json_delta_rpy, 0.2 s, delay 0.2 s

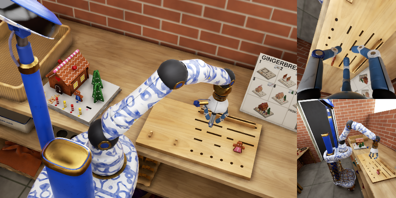R 430 -320 966, -1 5 -100, 100 2 -1, 30, tips 0 -23 147, 20 12 146, -20 11 147. Base. Camera -697 -444 2216, 65 24 -72, 38 -92 3

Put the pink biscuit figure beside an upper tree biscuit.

{"arm": {"position": {"x": 0.4, "y": -44.3, "z": -10.5}, "rotation": {"roll": -0.3, "pitch": -0.3, "yaw": -0.1}}}
